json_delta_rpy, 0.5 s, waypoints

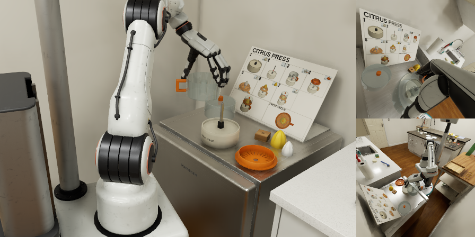R 503 482 217, 0 0 -100, 77 -64 0, 136, tips 21 -13 176, 30 146 178, 6 142 178, -17 138 172, -38 133 152. Base. Camera -122 -727 706, 35 83 -44, 92 -38 2

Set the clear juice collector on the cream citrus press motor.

{"arm": {"position": {"x": 22.4, "y": -101.3, "z": 29.9}, "rotation": {"roll": -0.4, "pitch": 0.6, "yaw": 0.0}, "grip": 0.89, "thumb": {"thumb_x": -0.1, "thumb_y": 21.3, "thumb_z": 5.0}, "index": {"index_x": -0.3, "index_y": -9.3, "index_z": 2.7}, "middle": {"middle_x": 0.0, "middle_y": -8.8, "middle_z": 0.3}, "ring": {"ring_x": 0.0, "ring_y": -0.2, "ring_z": 0.0}, "little": {"little_x": -1.1, "little_y": 5.0, "little_z": -2.5}}, "base": {"forward": -0.1, "left": -0.2, "turn_left": 0.0}}
